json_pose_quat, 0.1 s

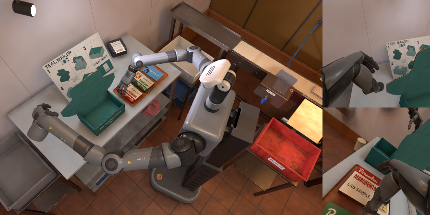R 568 -179 926, -4 6 -100, 30 95 5, 96, tips 17 -18 119, 30 112 120, 6 113 122, -19 113 118. L 784 249 1124, 1 -55 -84, -97 20 -14, 40, tips 17 -19 124, 26 -75 125, 6 -75 125, -15 -76 121. Base. Camera 127 543 2156, 13 -48 -87, -91 -40 9
{"right": {"position": [0.568, -0.179, 0.926], "rotation": [0.026, -0.149, -0.988, -0.029], "gripper": 0.096, "thumb": [0.017, -0.018, 0.119], "index": [0.030, 0.112, 0.120], "middle": [0.006, 0.113, 0.122], "ring": [-0.019, 0.113, 0.118]}, "left": {"position": [0.784, 0.249, 1.124], "rotation": [0.171, 0.589, -0.756, 0.229], "gripper": 0.040, "thumb": [0.017, -0.019, 0.124], "index": [0.026, -0.075, 0.125], "middle": [0.006, -0.075, 0.125], "ring": [-0.015, -0.076, 0.121]}, "base": [0.000, 0.000, 0.000]}

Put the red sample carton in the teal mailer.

{"right": {"position": [0.567, -0.178, 0.902], "rotation": [0.024, -0.149, -0.988, -0.029], "thumb": [0.017, -0.017, 0.120], "index": [0.030, 0.110, 0.122], "middle": [0.006, 0.111, 0.123], "ring": [-0.018, 0.111, 0.119]}, "left": {"thumb": [0.017, -0.018, 0.124], "middle": [0.006, -0.075, 0.124], "ring": [-0.016, -0.076, 0.121]}}
